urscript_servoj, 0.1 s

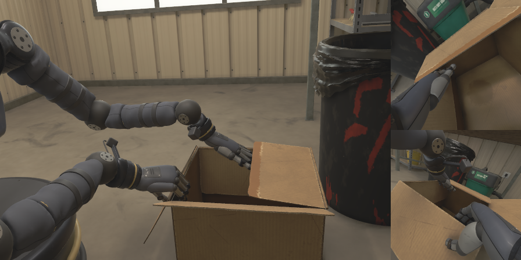R joints 47 0 -90 86 -7 -55 93, 462 229 245, 18 43 -88, 90 29 32, 31, tips 16 18 124, 21 67 126, 4 60 125, -12 58 122, -28 59 110. L joints 18 39 -16 89 27 -63 25, 581 381 225, 0 0 -100, -98 -18 0, 28, tips 56 -104 74, 27 -140 101, 5 -153 102, -17 -145 97, -40 -122 85. Torso joints 133. Camera 704 -515 700, -22 91 -34, 98 21 -7
servoj([0.8187, 0.0040, -1.5779, 1.5093, -0.1202, -0.9618, 1.6264]) # right
rq_move(173) # right
set_thumb([0.016, 0.018, 0.124]) # right
set_index([0.021, 0.067, 0.126]) # right
set_middle([0.004, 0.060, 0.125]) # right
set_ring([-0.012, 0.058, 0.122]) # right
set_little([-0.028, 0.059, 0.110]) # right
servoj([0.3227, 0.6842, -0.2811, 1.5620, 0.4731, -1.1076, 0.4343]) # left
rq_move(182) # left
set_thumb([0.056, -0.104, 0.074]) # left
set_index([0.027, -0.140, 0.101]) # left
set_middle([0.005, -0.153, 0.102]) # left
set_ring([-0.017, -0.145, 0.097]) # left
set_little([-0.040, -0.122, 0.085]) # left
set_torso([0.133])

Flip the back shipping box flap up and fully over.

servoj([0.8175, 0.0048, -1.5793, 1.5096, -0.1262, -0.9603, 1.6278]) # right
rq_move(213) # right
set_thumb([0.015, 0.027, 0.123]) # right
set_index([0.021, 0.059, 0.124]) # right
set_middle([0.004, 0.057, 0.124]) # right
set_ring([-0.012, 0.057, 0.122]) # right
set_little([-0.028, 0.060, 0.109]) # right
servoj([0.3843, 0.7017, -0.2719, 1.6196, 0.5010, -1.2080, 0.4402]) # left
set_index([0.027, -0.143, 0.097]) # left
set_little([-0.040, -0.123, 0.085]) # left
